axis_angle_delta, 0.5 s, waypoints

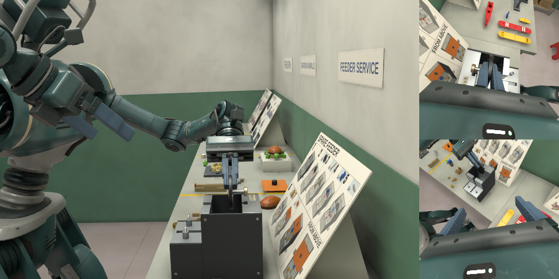R 343 -336 1161, 51 54 -67, 78 -63 8, 110. L 517 -77 998, 6 -76 -65, -100 -8 0, 7. Base. Camera 606 -964 1263, -14 97 -18, 99 14 -4

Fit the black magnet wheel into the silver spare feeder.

right position: 0.0 0.0 0.0
left position: -0.1 0.1 -2.3; rotation: -0.58 0.54 -0.61 0.8; gripper: 0.0
base: 0.0 0.0 0.0
